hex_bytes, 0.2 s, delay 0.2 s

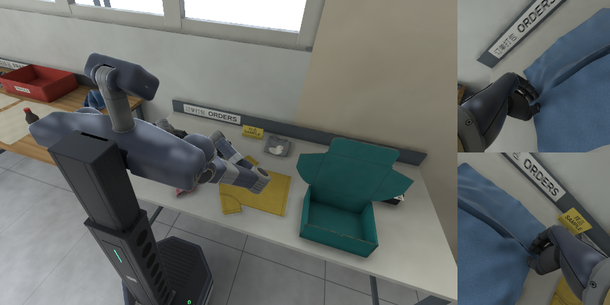R -14 909 1018, 0 100 2, 28 -2 96, 11, tips 16 33 123, 21 59 124, 4 60 124, -13 58 122, -28 60 109. L -260 909 1087, 0 100 1, -29 1 -96, 10, tips 16 -36 123, 21 -60 124, 4 -62 124, -13 -59 122, -28 -61 109. Base. Camera 923, 2 66 75, 100 -4 0

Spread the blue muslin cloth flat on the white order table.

800800800800800800E878017E08088008008008008008008007EF8017FF7DE800800800800800800800E1680082680A8007EE812800800800800800800800800800800800800
